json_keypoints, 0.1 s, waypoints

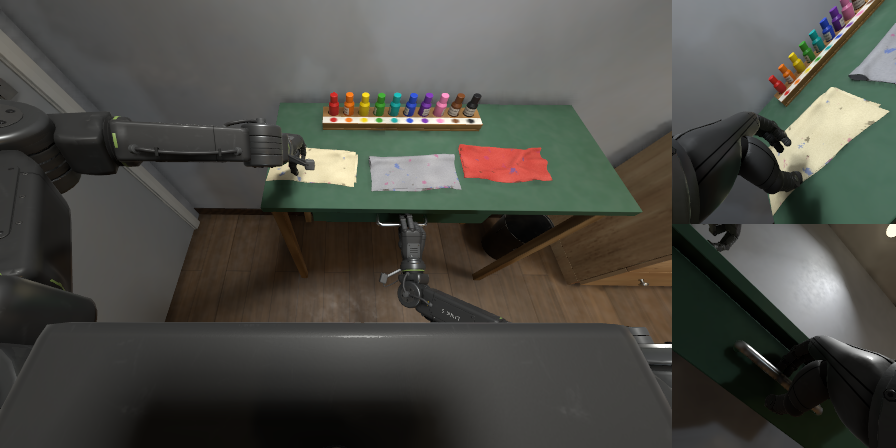R 453 -193 719, 91 -1 -42, 42 0 91, 33, tips 13 16 105, 20 62 106, 5 62 106, -8 34 55, -18 33 50. L 541 97 877, 9 -1 -100, -98 16 -9, 34, tips 13 -16 104, 20 -63 105, 5 -63 105, -8 -34 55, -18 -33 50. Base. Head 0 62. Camera 118 0 1353, 47 0 -88, 0 -100 0
{"right": {"points": [344.5, -192.8, 770.0, 442.1, -193.4, 695.3, 464.4, -193.4, 743.1], "thumb": [13.0, 16.4, 104.7], "index": [19.7, 61.5, 105.5], "middle": [5.4, 62.0, 105.5], "ring": [-8.2, 34.2, 54.9], "little": [-17.8, 33.1, 49.9]}, "left": {"points": [530.5, 98.5, 996.1, 514.4, 101.2, 874.1, 567.9, 92.5, 879.0], "thumb": [12.6, -15.8, 104.4], "index": [20.1, -62.8, 105.2], "middle": [5.1, -62.9, 105.0], "ring": [-8.2, -33.7, 55.3], "little": [-17.8, -33.2, 49.7]}, "base": [0.0, 0.0, 0.000], "head": [0.002, 1.082]}

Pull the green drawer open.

{"right": {"points": [344.7, -193.1, 770.1, 444.0, -193.7, 699.1, 462.8, -193.8, 739.4], "thumb": [13.0, 22.4, 104.7], "index": [19.7, 55.5, 105.5], "middle": [5.4, 56.0, 105.5], "ring": [-8.2, 34.2, 54.6], "little": [-17.5, 33.1, 49.9]}, "left": {"points": [529.6, 98.0, 996.5, 514.0, 100.9, 874.5, 567.3, 92.2, 879.5], "thumb": [12.8, -15.9, 104.4], "index": [20.1, -62.9, 105.2], "middle": [5.0, -62.9, 105.0], "ring": [-8.2, -33.8, 56.4], "little": [-17.2, -33.2, 49.7]}, "base": [0.5, 0.3, 0.000], "head": [-0.011, 1.079]}
